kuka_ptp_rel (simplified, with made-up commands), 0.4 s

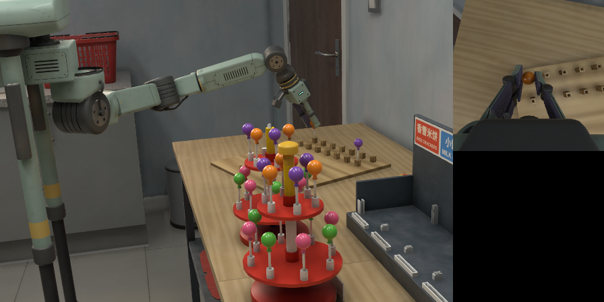R joints -58 85 73 70 111 75 159, 919 278 84, 49 9 -86, 18 -98 0, 22. Torso joints 621. Base. Camera 358 -1520 544, 14 95 -28, 98 -17 -6

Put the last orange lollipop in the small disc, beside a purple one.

PTP_REL {A1 0.56, A2 3.05, A3 -2.63, A4 0.47, A5 -1.56, A6 3.82, A7 -0.67}
GRIP(17.5)
